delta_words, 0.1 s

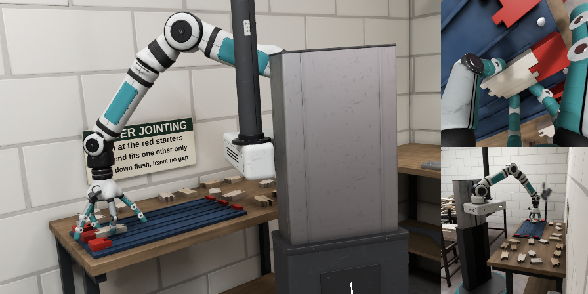R -364 406 1203, 1 100 -3, -56 3 83, 48, tips 0 -34 148, 100 -32 139, 18 25 147, -19 26 147, -100 -32 139. Base. Camera 439, -1 15 99, 100 7 0

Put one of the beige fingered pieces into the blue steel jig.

R up 6 open 2t500499499i500500500m501501499r499501500l500500500 B500500500
